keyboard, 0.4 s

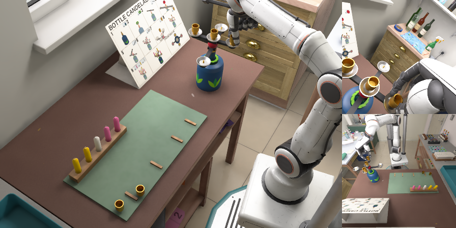R 246 877 1167, -1 100 0, 38 0 93, 0, tips 5 53 176, 38 81 177, 9 63 98, -14 59 88, -31 57 79. Camera 1934, 1 75 66, 100 -1 0

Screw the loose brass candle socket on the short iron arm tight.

> thumb 6 -1 -2 index -4 2 -1
